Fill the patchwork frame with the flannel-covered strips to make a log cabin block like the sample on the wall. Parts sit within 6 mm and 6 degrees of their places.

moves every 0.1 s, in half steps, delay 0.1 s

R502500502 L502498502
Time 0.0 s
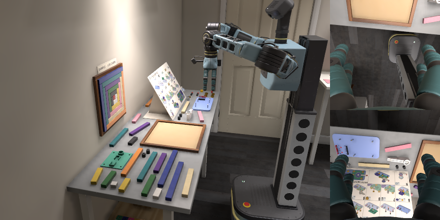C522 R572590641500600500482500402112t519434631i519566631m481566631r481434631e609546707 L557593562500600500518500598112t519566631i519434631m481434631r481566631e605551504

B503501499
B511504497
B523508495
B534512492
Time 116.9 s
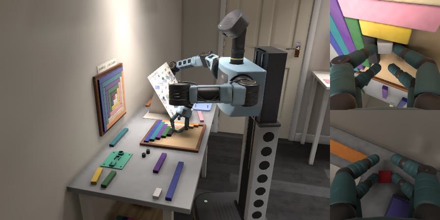C522 R489659739444583492485500599017t519484631i519517631m481519631r481481631e575590695 L517657569461590480591534475025t518521631i519480631m481485630r481514630e519587509

Rt500504499i500495499m500493498r500507498 L502500500i500499500m500496501r500506501
Rt500502500 Lm500496501r500505501
hold
hold
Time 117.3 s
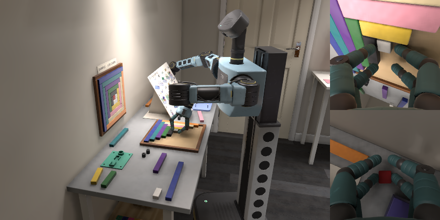C522 R489659739444583492485500599008t519487630i519512629m481518631r481482631e575590695 L517657569461590480591534475028t518522631i519478631m481480631r481520631e519588509

R504496497
R504488497 L498500498
R504476497 L494500499
R508452499 L492500501
R518434501 L494498501
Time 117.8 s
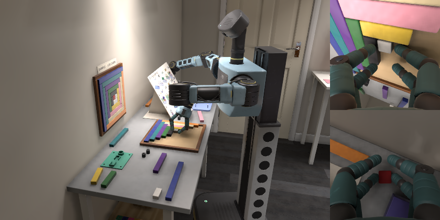C522 R489658739444583492485500599008t519487630i519511629m481518631r481482631e576590695 L517657569461590480591534475028t518522631i519478631m481479631r481521631e519588509

R550422506 L498496498
R581424511500498500500 L504486497
R612444515498494500500 L505462495r500501500
R629466519498486500500 L504444489m500499500
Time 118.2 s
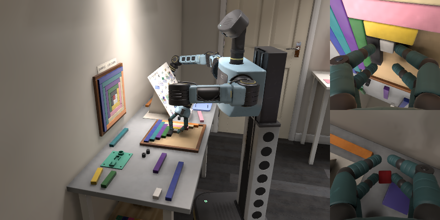C522 R496646740444583492485500599007t519487630i519511629m481518631r481482631e585591695 L516657569461590480591534475028t518522631i519478631m481479631r481521631e519587509

R636484522496472499500 L496448464502500498500
R631494516496458499500 L489466433503500495500
R617498496493448497500e508510499 L480484396505500491500r500501500
R603498470493442497500 L475494366506502489500
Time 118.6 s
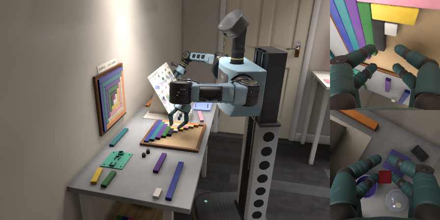C522 R518642744447583483471501596007t519487630i519511629m481518631r481482631e597592694 L515648564462590481591533475028t518522631i519478631m481478631r481522631e519583501

R593498438493442497500 L473498350506502487500e562488329
R589498412495440495500 L472498345508502485500e587490331
R588498396495440495500 L474498344506500485500e605496342
R587498390495440495500 L474500344506500485500e619502362
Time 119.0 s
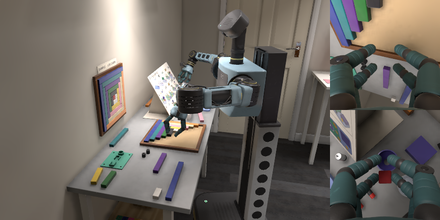C522 R535642735457583464441505581007t519487630i519511629m481518631r481482631e603594692 L511648540468594486593528475028t518522631i519478631m481478631r481522631e529582473

R587500388493440495500 L471500343506500485500
R585500388493440493500 L471500343506502485500
R575498392495440493500e556472470 L471500343506502485500
R561498392495440493500e541452479 L471500343506502487500
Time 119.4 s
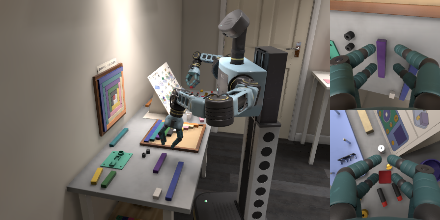C522 R550642716475583450417508556007t519487630i519511629m481518631r481482631e615594687 L506648513477597490595520476028t518522631i519478631m481478631r481522631e551583451

R530498389495440493500e521452490 L469500343506502487500
R501500384495442493500e504470499 L469500341506502485500
R475500376495442493500e486486511 L469502341504504485500
R463500368497442492500e471494521 L469500343504504485500
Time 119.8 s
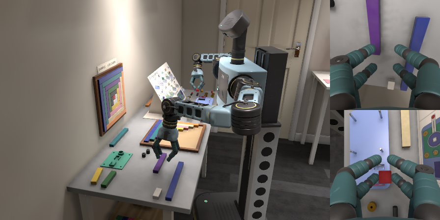C522 R558642697497583444404513524007t519487630i519511629m481518631r481482631e621588684 L501648486486599495596513475028t518522631i519478631m481478631r481522631e569585443

R459500363497440492500e456498528 L470500345504504485500
R456500359497440494500 L470502349504502485500
R456500359497442494500 L476508368504502487500
R456500359499442494500 L480518394502502489500
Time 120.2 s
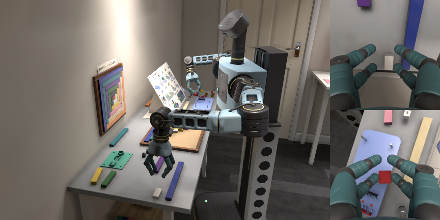C522 R551642675521583447402518489007t519487630i519511629m481518631r481482631e614587688 L496648459495600499596505473028t518522631i519478631m481478631r481522631e573586442

R458500359499442494500 L489536433
R460500359499442494500 L494546466
R460500359499444494500 L498540488
R460498359501444494500 L500524498
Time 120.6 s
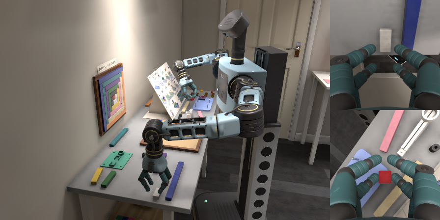C522 R544642651541582459413522456007t519487630i519511629m481518631r481482631e594587695 L494653445500600501596500472028t518522631i519478631m481478631r481522631e569587443

R460498359501442494500
R460500357501442496500e295508453
R460500357501442496500e299498425
R462500358501444496500e307492393
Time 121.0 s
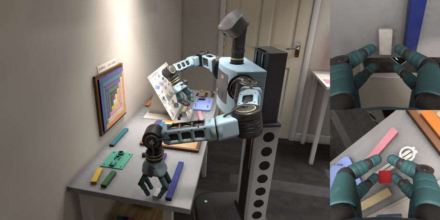C522 R537642627555580478434526430007t519487630i519511629m481518631r481482631e561589692 L493657445500600500596500472028t518522631i519478631m481478631r481522631e569587443

R462500358503444495500e326498369
R464500358504448497500e349500351
R463500356502458498500
R464500358500470500500
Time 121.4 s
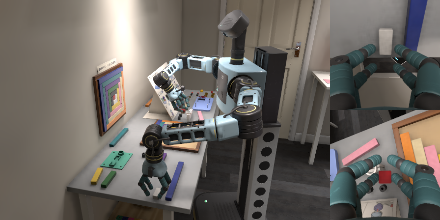C522 R529642604561579500462530413007t519487630i519511629m481518631r481482631e530588671 L493657445500600500596500472028t518522631i519478631m481478631r481522631e569587443

R464500360498482500500
R465502366498492500500
R469508375e468510373
R473520391e481510386
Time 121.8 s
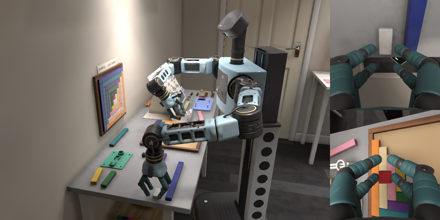C522 R522642580561579510475531408007t519487630i519511629m481518631r481482631e516590645 L493657445500600500596500472028t518522631i519478631m481478631r481522631e569587443

R483538424
R491550457
R497544482
R501530494
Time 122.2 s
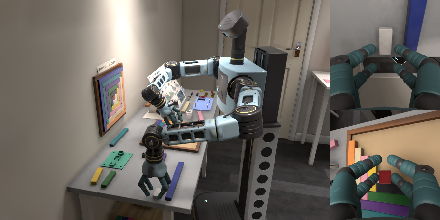C522 R518647564561578510475531408007t519487630i519511629m481518631r481482631e514592629 L493657444500600500596500472028t518522631i519478631m481478631r481522631e569587443

R502514500
hold
hold
hold
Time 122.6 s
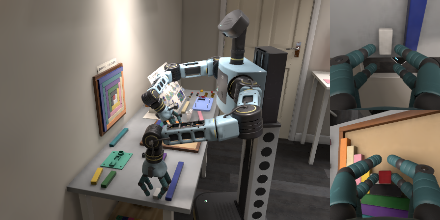C522 R518651564561579509475530408007t519487630i519511629m481518631r481482631e514594628 L493657445500600500596500472028t518522631i519478631m481478631r481522631e569587443

R502500502
hold
R503500504
R503502506 L501498506
hold
R503500504
L502496502
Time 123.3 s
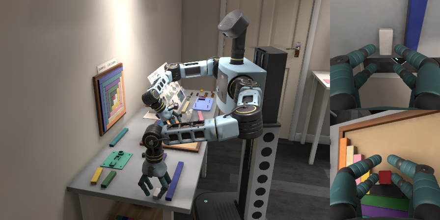C522 R518651564561579509475530408007t519487630i519511629m481518631r481482631e514594629 L493657445500600500596500472028t518522631i519478631m481478631r481522631e569587443

hold
hold
R498504502494502491500 L502508502
R496508503491504481500 L505520503
R496518503491504483500 L505528503
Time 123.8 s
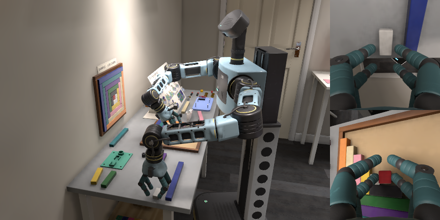C522 R518652564563577508475530408007t519487630i519511629m481518631r481482631e514595629 L493657445500600500596500472028t518522631i519478631m481478631r481522631e569587443

R499524504 L505526503
R501522506 L502518502
R499514508
R498506511500500500500
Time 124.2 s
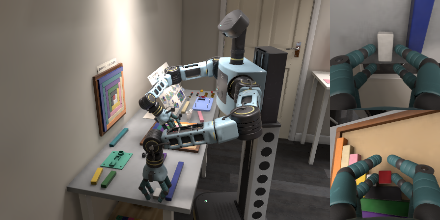C522 R518655564568573505476528407007t519487630i519511629m481518631r481482631e515599629 L494662445500600500596500472028t518522631i519478631m481478631r481522631e569588443

R498502511
R500502510
hold
R501500504
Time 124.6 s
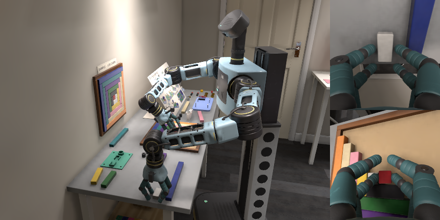C522 R517656565568573505476529407007t519487630i519511629m481518631r481482631e515599629 L494662445500600500596500472028t518522631i519478631m481478631r481522631e568588443

hold
hold
hold
hold
hold
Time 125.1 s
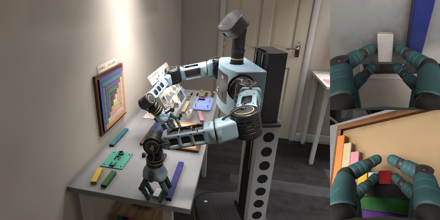C522 R517656566568573505476529407007t519487630i519511629m481518631r481482631e515599630 L494662445500600500596500472028t518522631i519478631m481478631r481522631e568588443

hold
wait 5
Ri500501500
Rt500497501i500504501m500497499r500503499
Rt500493501i500508501m500502500r500498500
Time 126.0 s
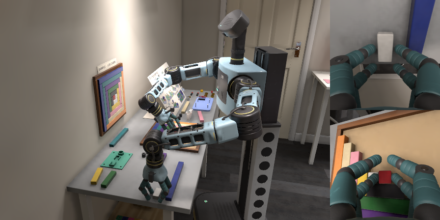C522 R517656566568573505476529407008t519487630i519511629m481518631r481482631e515599630 L494662445500600500596500472028t518522631i519478631m481478631r481522631e568588443

Rt500491501i500510501m500504500r500496500
Ri500508501m500504500r500496500
Rm500504500
R503500504m500504500
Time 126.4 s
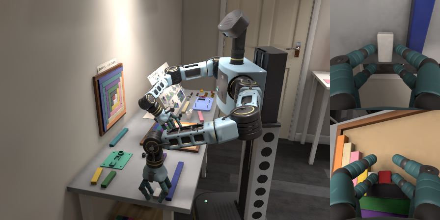C522 R517656566568573505476528407025t519479631i519520630m481520631r481479631e515599630 L494662445500600500596500472028t518522631i519478631m481478631r481522631e568588443

R503500506
R504500510m500503500 L502498502
R504500510m500503501
hold
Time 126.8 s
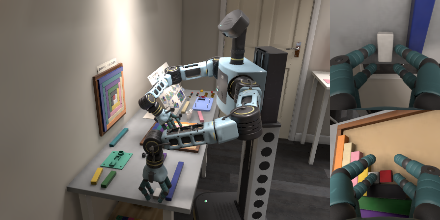C522 R517656566568573505476528407028t519478631i519522631m481522630r481478631e515599630 L494662445500600500596500472028t518522631i519478631m481478631r481522631e568588443

R501496504
R500486502
R500460502m500500501e496476501
R501438506501502504500m500499500
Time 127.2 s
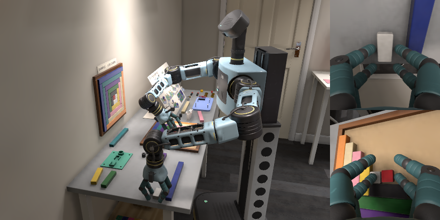C522 R517655567568573505476528407028t519478631i519522631m481525631r481477631e515599631 L494662445500600500596500472028t518522631i519478631m481478631r481522631e569588443

R499436520500504514500m500498499
R497450541501508530500m500498499
R491470566502512548500
R486484587503514564500
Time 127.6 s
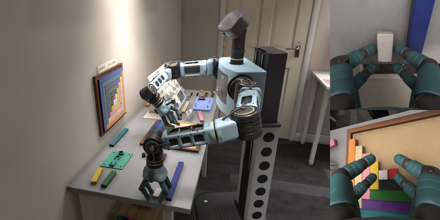C522 R516645569562579503471527408028t519478631i519522631m481523631r481477631e514592637 L494662445500600500596500472028t518522631i519478631m481478631r481522631e569588443

R484492600502514573500
R486494600501510575500e557450620
R490496585499506567500e555464596 Le494496499
R493496566501502553500e547476571
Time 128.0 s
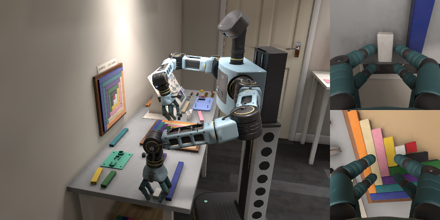C522 R513644585525597500455511411028t519478631i519522631m481523631r481477631e521583658 L494662445500600500596500472028t518522631i519478631m481478631r481522631e569588443

R497498541501502532500e529490540
R500500522e516492522
R499500508501500504500e505498507
hold
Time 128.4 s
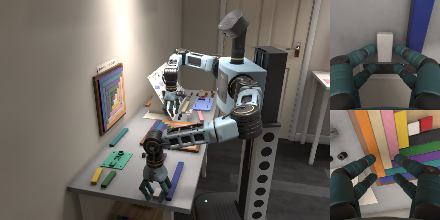C522 R511644594500600500452500412028t519478631i519522631m481523631r481477631e528580668 L494662445500600500596500472028t518522631i519478631m481478631r481522631e568588443

R502500502
hold
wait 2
R502488502 Lt500495500i500505500m500504500r500496500
R502470502 L502496502
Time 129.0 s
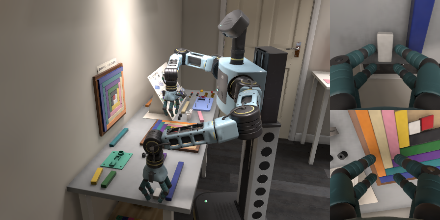C522 R511644594500600500453500412028t519478631i519522631m481523631r481477631e528580668 L494662445500600500596500472028t518522631i519478631m481478631r481522631e568588443

R502438502 L502486502t500494500i500505500m500504500r500496500
R501412508 L502470502t500498500i500501500m500504500r500496500
R505404528 L503442506t500498499i500503499m500501500r500499500
R509412553 L504418513t500495498i500509497m500505498r500495498
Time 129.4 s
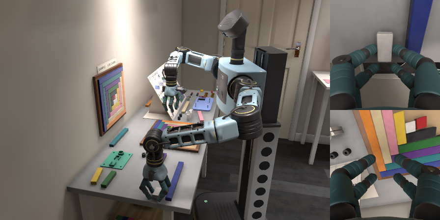C522 R511635594500600500453500412028t519478631i519522631m481523631r481477631e529576669 L494660445500600500596500472021t518518632i519481632m481483631r481518631e569588443

R514440593 L511420539
R515468627e596512585 L518440570m500504499r500495499
R517490649e619526591 L528468607
R520498657 L535486632r500499500
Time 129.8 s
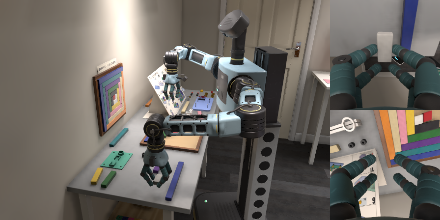C522 R512623608500600499453499412028t519478631i519522631m481523631r481477631e540575679 L495648451499600500596501472019t518517631i519482631m481487629r481514629e571586442

R530500655 L539496646e489492506
R540500651 L540500651
R551500648 L542500653
R561502644 L542502655502500502500
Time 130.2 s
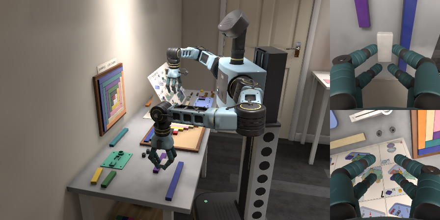C522 R516623634500600499453499412028t519478631i519522631m481523631r481477631e564582693 L501646474499600499596501472019t518517631i519482631m481488629r481512629e570585442

R573502642 L542500655505500505500
R580506637 L544502653506500511500e441488524
R578522627e644532474 L544500653509500517500e436486531
R570544612e632504465 L544500653510500521500
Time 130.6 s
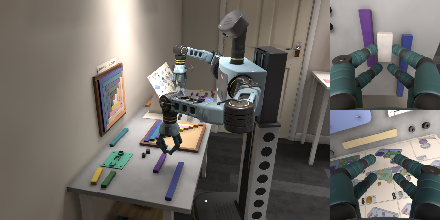C522 R527623659500600499453499412028t519478631i519522631m481523631r481477631e591591695 L507646501496600500596504472019t518517631i519482631m481488629r481513629e561584445

R551570583e602478467 L544502653510500521500
R533588551e571478474 L544502653510500521500
R516588524 L544502653510500523500
R508576509 L544502653510500523500
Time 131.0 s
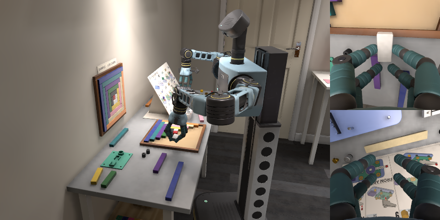C522 R536633675500600499453499412028t519478631i519522631m481523631r481477631e610590690 L514646528483599503595517473019t518517631i519482631m481488629r481513629e546581454

R505548503 L541500649510500523500
R504524499 L542504639510500521500e410500639
L532516608509500515500
L525530573506500511500
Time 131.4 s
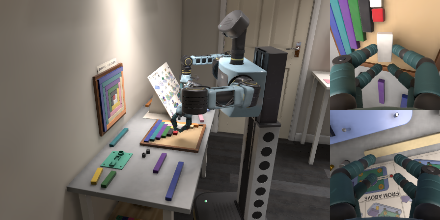C522 R537644676501600500453500412028t519478631i519522631m481523631r481477631e612589689 L520646553470595507592531474019t518517631i519482631m481488629r481513629e528580475

R502498498 L515540538505500505500
L507538515
L503526504
hold
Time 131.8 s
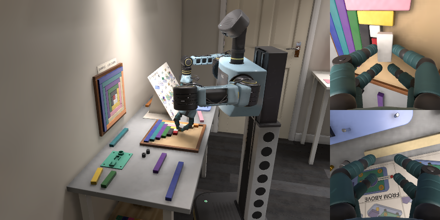C522 R537644676500600500453500412028t519478631i519522631m481523631r481477631e612589689 L523652563465593509590536475019t518517631i519482631m481488629r481513629e523584486

hold
hold
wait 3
R501498496 L501500496
R501498494e498510500 L501500494
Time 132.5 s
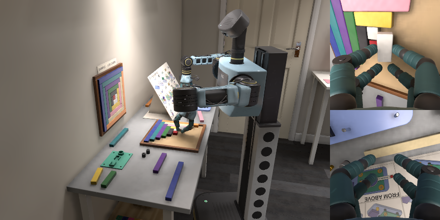C522 R537644676500600500453500412028t519478631i519522631m481523631r481477631e612589689 L523653563466593509590536475019t518517631i519482631m481488629r481513629e522585486

Re500506502
Le500494500
Re498504500
hold
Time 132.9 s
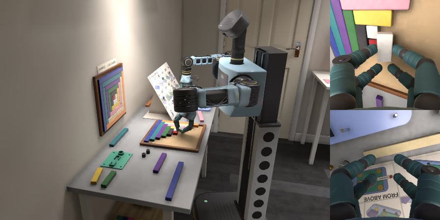C522 R537644676500600500453500412028t519478631i519522631m481523631r481477631e612589689 L523654563465593509590536475019t518517631i519482631m481488629r481513629e523585486

hold
L504504499500498500500
L504510497500496500500
L504520497
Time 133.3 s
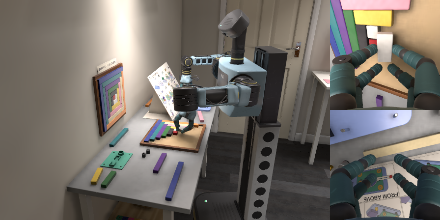C522 R537644676500600500453500412028t519478631i519522631m481523631r481477631e612590689 L523654563465593509590536475019t518517631i519482631m481488629r481513629e523584486

L502526498
L500524502
L497516505
L497508507
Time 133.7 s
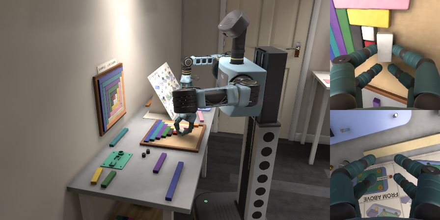C522 R537644676500600500453500412028t519478631i519522631m481523631r481477631e612590689 L523658563465593509590536477019t518517631i519482631m481488629r481513629e522586487

L495502507
hold
L498500502
hold
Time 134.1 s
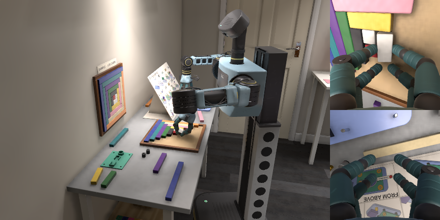C522 R537644676500600500453500412028t519478631i519522631m481523631r481477631e612590689 L522659564465593509590536477019t518517631i519482631m481488629r481513629e522587488

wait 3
Lt500498499i500504499
Lt500501500i500501500
Lt500502500i500498500m500498500r500502500
Lt500504500i500495500m500495500r500505500
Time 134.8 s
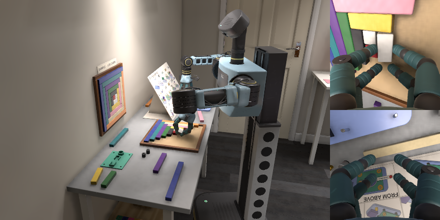C522 R537644676500600500453500412028t519478631i519522631m481523631r481477631e612590689 L522659564465593509590536477021t518519631i519482631m481488629r481513629e522587488

hold
Li500498500m500495501r500505501
Lm500495501r500504501
hold
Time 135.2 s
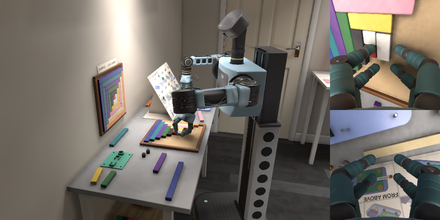C522 R537644676500600500453500412028t519478631i519522631m481523631r481477631e612590689 L522659564465593509590536477028t518522631i519478631m481483630r481518630e522587488

L500500498
L496500501
L494500501r500501500
L494500501
